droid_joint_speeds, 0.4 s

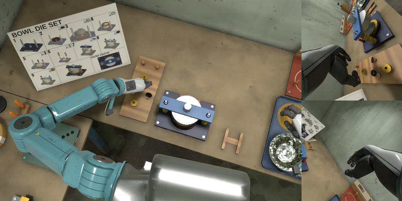R joints 61 93 -79 134 28 -10 53, 411 -257 312, 40 31 -86, 71 48 51, 19, tips 15 30 125, 23 64 125, 6 64 125. L joints 23 68 -48 113 57 -27 -28, 430 279 132, 38 9 -92, -45 89 -10, 24, tips 16 -19 107, 17 -72 107, 6 -44 74. Torso joints 414. Base. Camera 18 75 1489, 26 9 -96, 30 -95 -1

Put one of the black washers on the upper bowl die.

[0.00, 0.00, 0.00, 0.00, 0.00, 0.00, 0.00, 0.80, 0.000, 0.000, 0.000, 0.000, 0.000, 0.000, 0.000, 0.000, 0.000, 0.24, -0.17, -0.54, -0.56, 1.15, 0.35, -1.71, 0.74, 0.000, 0.000, 0.000, 0.000, 0.000, 0.000, 0.000, 0.000, 0.000, 0.000, 0.000, 0.000, 0.000]
